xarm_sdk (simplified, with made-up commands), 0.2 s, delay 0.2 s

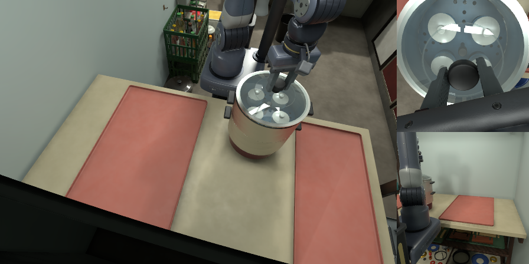R 377 177 307, 1 -1 -100, 41 -91 1, 39. Base. Camera 835 60 738, -50 -12 -86, -25 97 1
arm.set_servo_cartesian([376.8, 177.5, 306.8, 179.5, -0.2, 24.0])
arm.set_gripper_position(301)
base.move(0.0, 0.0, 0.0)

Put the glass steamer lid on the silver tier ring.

arm.set_servo_cartesian([376.6, 177.1, 296.7, 179.5, -0.1, 24.0])
arm.set_gripper_position(393)
base.move(-0.1, 0.0, 0.0)
